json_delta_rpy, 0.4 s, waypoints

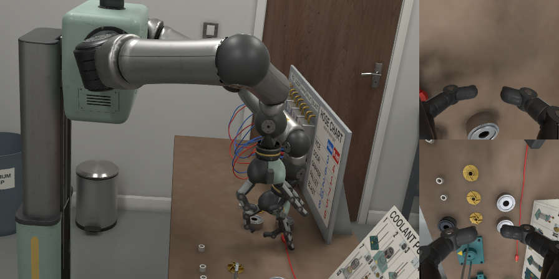R 470 -206 203, 4 -2 -100, 100 5 4, 26, tips 0 -23 129, 23 103 129, 0 21 130, -23 100 131. L 501 -16 31, -30 2 -95, -95 1 30, 26, tips 0 23 129, 23 -101 130, 0 -21 130, -23 -102 129. Base. Camera 247 -1399 818, 6 94 -34, 100 -3 9

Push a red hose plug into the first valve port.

{"right": {"position": {"x": 0.2, "y": 0.2, "z": -0.1}, "thumb": {"thumb_x": 0.0, "thumb_y": -0.6, "thumb_z": -0.7}, "index": {"index_x": 0.0, "index_y": 0.1, "index_z": -0.1}, "middle": {"middle_x": 0.0, "middle_y": 0.1, "middle_z": -0.1}, "ring": {"ring_x": 0.0, "ring_y": 3.4, "ring_z": -3.4}}, "left": {"position": {"x": -37.8, "y": 0.7, "z": -0.7}, "rotation": {"roll": 0.0, "pitch": -0.1, "yaw": 0.0}, "thumb": {"thumb_x": 0.0, "thumb_y": 0.0, "thumb_z": -0.4}, "index": {"index_x": 0.0, "index_y": -1.5, "index_z": -1.4}, "middle": {"middle_x": 0.0, "middle_y": -0.1, "middle_z": -0.1}, "ring": {"ring_x": 0.0, "ring_y": 0.2, "ring_z": 0.2}}, "base": {"forward": 0.0, "left": 0.1, "turn_left": 0.0}}
